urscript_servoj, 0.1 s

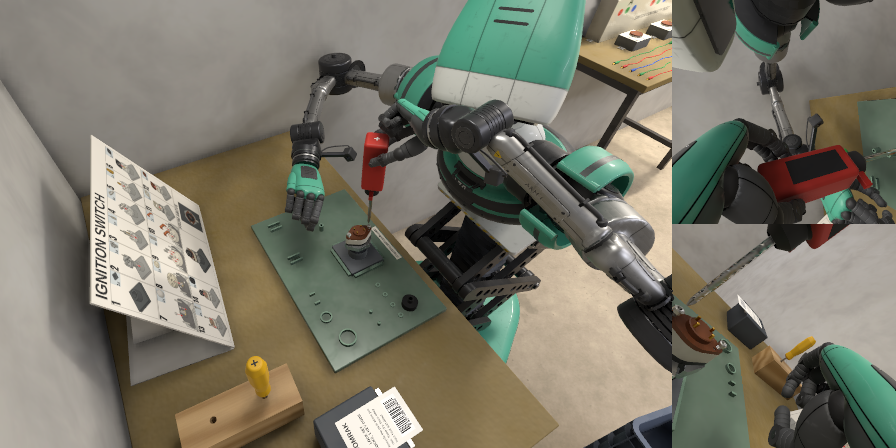R joints 81 72 -66 128 96 -24 -30, 512 -73 111, 45 40 -80, 21 82 53, 2, tips 17 34 107, 18 59 108, 6 43 74, -10 40 66, -21 39 59. L joints 131 54 -74 126 129 -50 -68, 383 -23 300, 59 -48 -65, 64 77 1, 36, tips 16 -21 124, 24 -72 126, 6 -72 125, -10 -43 56, -22 -42 51. Torso joints 129. Base. Camera 735 439 745, -34 -58 -74, -87 50 0
servoj([1.4174, 1.2574, -1.1441, 2.2362, 1.6772, -0.4205, -0.5222]) # right
rq_move(250) # right
set_thumb([0.017, 0.034, 0.107]) # right
set_index([0.018, 0.059, 0.108]) # right
set_middle([0.006, 0.043, 0.074]) # right
set_ring([-0.010, 0.040, 0.066]) # right
set_little([-0.021, 0.039, 0.059]) # right
servoj([2.2852, 0.9433, -1.2874, 2.2031, 2.2432, -0.8804, -1.1920]) # left
rq_move(160) # left
set_thumb([0.016, -0.021, 0.124]) # left
set_index([0.024, -0.072, 0.126]) # left
set_middle([0.006, -0.072, 0.125]) # left
set_ring([-0.010, -0.043, 0.056]) # left
set_little([-0.022, -0.042, 0.051]) # left
set_torso([0.129])
set_base([0.000, 0.000, 0.0000])

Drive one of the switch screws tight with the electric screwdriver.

set_ring([-0.010, 0.040, 0.067]) # right
set_little([-0.021, 0.039, 0.060]) # right
servoj([2.2823, 0.9467, -1.2879, 2.2083, 2.2408, -0.8780, -1.1921]) # left
rq_move(199) # left
set_thumb([0.018, -0.056, 0.111]) # left
set_index([0.022, -0.052, 0.120]) # left
set_middle([0.005, -0.056, 0.119]) # left
set_ring([-0.010, -0.044, 0.055]) # left
